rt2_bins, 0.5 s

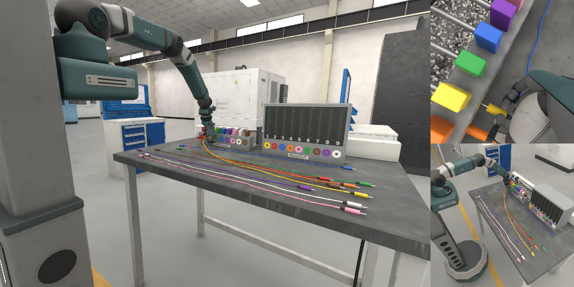R 738 135 42, 30 60 -74, -9 -75 -65, 1, tips 17 35 106, 19 56 108, 6 45 62. Base. Camera -201 -573 260, 81 56 -20, 57 -82 0

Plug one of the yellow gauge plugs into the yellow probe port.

0 130 128 128 128 128 128 255 128 133 126 129 123 125 128 128 129 128 128 128
